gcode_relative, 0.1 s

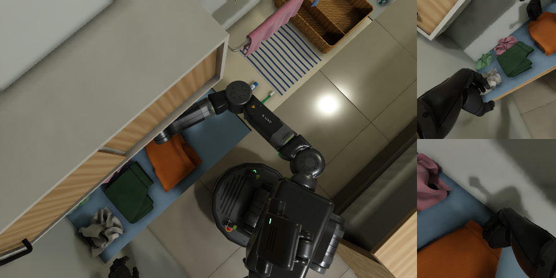R 647 -135 30, -4 2 -100, 93 -37 -4, 0, tips 16 48 120, 21 59 126, 4 56 125, -13 52 122, -27 54 109. L 448 360 154, 13 -5 -99, -93 34 -14, 30, tips 15 -25 124, 21 -69 125, 4 -69 125, -12 -70 122, -27 -72 109. Base. Camera 339 -58 1179, 5 -11 -99, -90 -43 0

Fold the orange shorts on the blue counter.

T1 G91 G1 X-1.2 Y0.6 Z3.9 A-0.4 B-0.7 C0.0 S0.0
T1 M100 (index) -0.2 -1.4 0.0
T1 M100 (ring) -0.1 -1.0 0.2
T1 M100 (little) -0.3 -0.9 0.0
T2 G91 G1 X0.0 Y0.0 Z0.0 A0.0 B0.0 C0.0 S29.4
